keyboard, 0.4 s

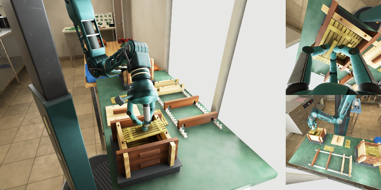R -8 377 452, 0 99 -12, -27 11 96, 6, tips 0 -18 151, 7 4 148, -7 4 149. Base. Camera 562, -1 50 86, 100 2 0

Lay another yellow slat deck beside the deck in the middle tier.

> f7 x6
